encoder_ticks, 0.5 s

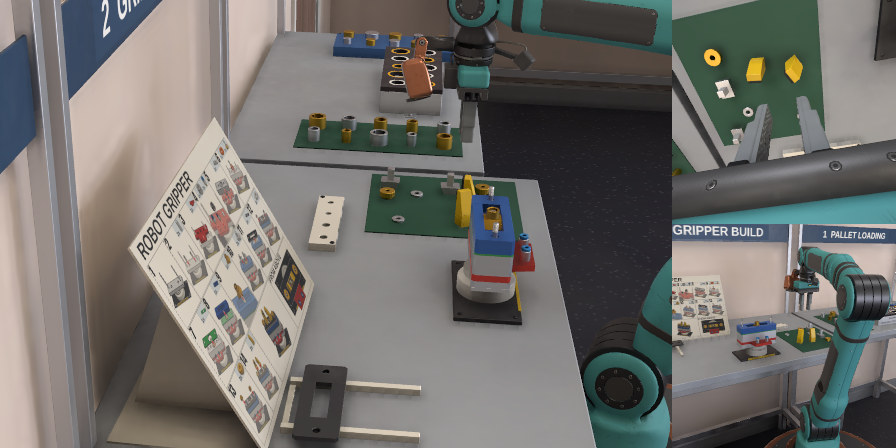R joints 29 -27 116 0 90 -22, 341 -155 163, 0 1 -100, 13 99 1, 27. Camera 729 1506 798, -9 -90 -43, -100 9 3
2381,1742,3373,2053,3075,1797,27

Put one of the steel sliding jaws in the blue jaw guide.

2543,1812,3418,2048,2958,1639,27
